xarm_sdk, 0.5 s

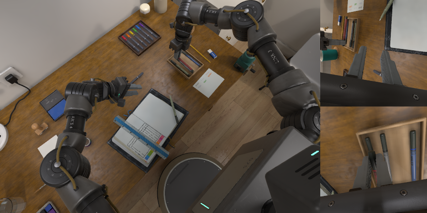R 626 -382 67, -3 15 -99, -2 -99 -15, 10. L 588 -72 161, -26 -72 -64, 6 65 -76, 26. Camera 261 107 929, 24 -24 -94, -70 -71 0
right.set_servo_cartesian([625.6, -381.9, 66.5, -171.1, 1.6, -0.8])
right.set_gripper_position(81)
left.set_servo_cartesian([588.4, -72.3, 161.3, -130.4, -7.1, 166.5])
left.set_gripper_position(204)

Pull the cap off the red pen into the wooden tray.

right.set_servo_cartesian([601.7, -281.0, 81.4, -152.1, 1.7, -5.8])
right.set_gripper_position(0)
left.set_servo_cartesian([549.8, -160.5, 129.6, -136.3, -4.9, 167.1])
